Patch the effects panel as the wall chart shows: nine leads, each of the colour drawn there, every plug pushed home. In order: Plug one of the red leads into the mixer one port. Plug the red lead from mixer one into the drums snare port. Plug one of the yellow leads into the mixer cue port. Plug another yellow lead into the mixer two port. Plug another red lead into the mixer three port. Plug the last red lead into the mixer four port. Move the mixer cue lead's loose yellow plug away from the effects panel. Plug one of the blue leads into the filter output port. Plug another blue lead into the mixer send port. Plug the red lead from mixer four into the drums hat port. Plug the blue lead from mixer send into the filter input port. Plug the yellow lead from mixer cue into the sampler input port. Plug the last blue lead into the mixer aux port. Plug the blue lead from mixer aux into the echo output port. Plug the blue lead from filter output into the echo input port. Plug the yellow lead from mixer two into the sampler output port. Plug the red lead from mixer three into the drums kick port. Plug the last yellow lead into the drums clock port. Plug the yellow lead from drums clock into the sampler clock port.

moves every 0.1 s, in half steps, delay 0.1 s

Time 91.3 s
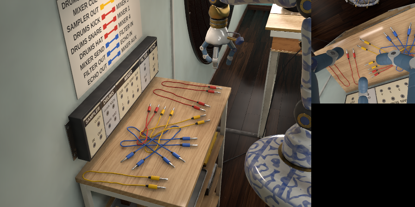C534 R549653537501600499403501477055t500456646i527515634m473515634e602577477

R471602518501532503500t500512490i495497499m505497499
R475602516501532503500t500509495i495497500m505497500
R479602513502532501500t500507498i495498500m505497500
R483602509502532501500t500505500i496498500m504498500
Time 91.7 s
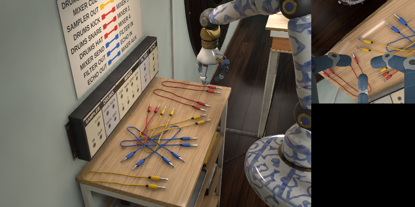C534 R543674541501600499400501500032t500471633i519511633m481511633e593581486

R489590507503530502500t500505500
R495574504502524501500t500507500
R499552502502518501500
R499532502502512501500t500500499i499499499m501499499
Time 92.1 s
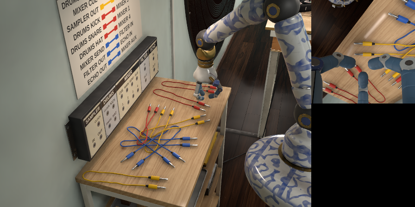C534 R540693542501600500402501520022t500478633i515509633m485509633e585586493

R500514500t500502498i495497497m505497497
Rt500501499i499499499m501499499
Rt500503499i497498498m503498498
Rt500501502i503502502m497502502
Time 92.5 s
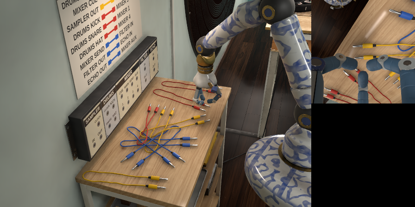C534 R540698542500600500403500525016t500482631i513507631m487507631e584587494

B501499501
Rt500500501 B505493509
B513482524
B523470541
B531461553
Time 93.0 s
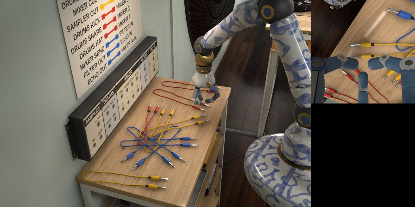C534 R537698543500600501403500522019t500483633i515509633m485509633e583587497

B535456560
B536455562
B533458557
B527466547
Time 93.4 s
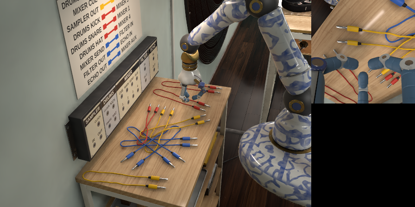C534 R523698550500600500400500506019t500483633i515509633m485509633e576587511

B518476532
B508489515
hold
hold
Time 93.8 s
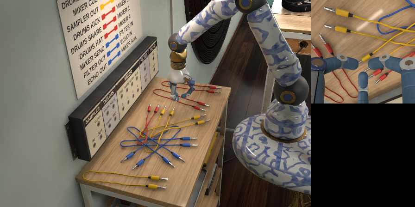C534 R514698553500600500400500496019t500483633i515509633m485509633e570587519

hold
hold
hold
hold
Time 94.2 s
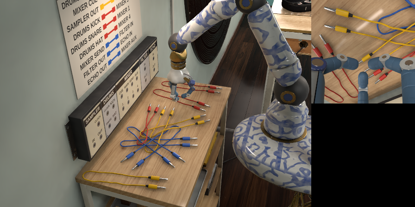C534 R514698553500600500400500496019t500483633i515509633m485509633e570587519

hold
R487500506
R468500516
R438500532
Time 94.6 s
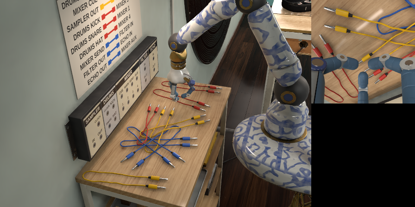C534 R514698553500600500400500496019t500483633i515509633m485509633e570587519

R414500543
R405502545
R412502542
R434500531
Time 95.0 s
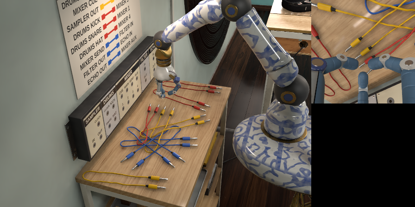C534 R498698561501600500400501496019t500483633i515509633m485509633e559596525

R458500522501498503500
R481500510
hold
R500498500
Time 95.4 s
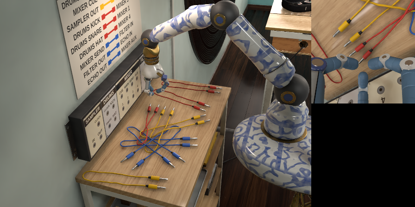C534 R488698565501600500400501496020t500483633i515509633m485509633e552603528

hold
hold
hold
R494512499500504500500
R487528495501508503500
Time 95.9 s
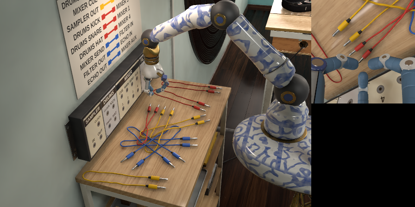C534 R488698565500600500400500496020t500483633i515509633m485509633e553603528

R478552490500514504500
R473568487502518505500
R473576487503518506500
R476576489503516506500
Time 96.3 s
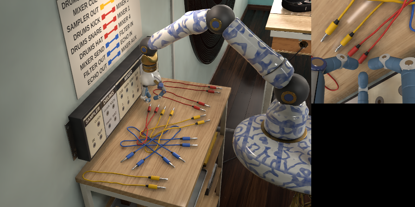C534 R484707563498600500400498505020t500483633i515509633m485509633e548607528

R483568490
R487556495501504503500
R495538497
R498522499
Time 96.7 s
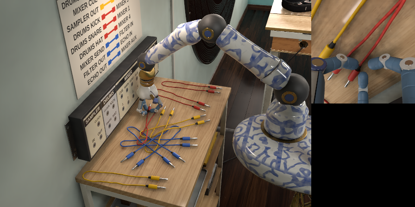C534 R480722562496600502401495512020t500483633i515509633m485509633e543615528

R500510500
hold
hold
Rt500499501
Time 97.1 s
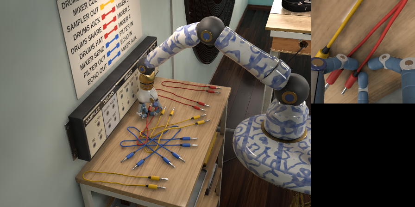C534 R479725561495600502401495512019t500483632i515509633m485509633e542616529

hold
hold
hold
R500504500t500501501i498499500m502499500
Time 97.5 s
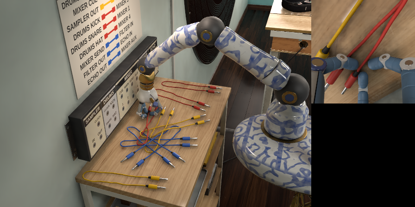C534 R479725561495600502401495513019t500483632i515509633m485509633e542616529

Rt500504501i496497500m505497500
Rt500504501i496497500
Rt500504501i495497500m505497500
Rt500504500i495498500m505497500
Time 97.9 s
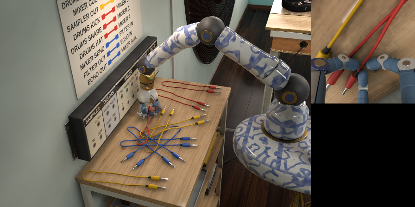C534 R480725561495600502401495513012t500486632i512507633m488507633e542616529

Rt500504500i495497500m505497500
Rt500499500i495497499m505497499
R499502502i495497499m505496499
R500496500i494497499m505496499
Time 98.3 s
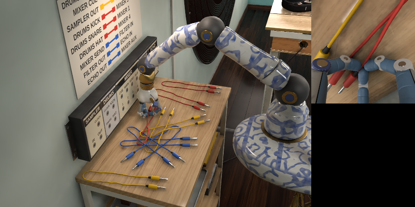C534 R480724561495600502401495512005t500488633i509505634m492505634e542616529

R500488500i495497499m505497499
R500474500i494497499m506497499
R500462500t500502499i498499498m503499498
R502464501t500505497i494497495m507497494
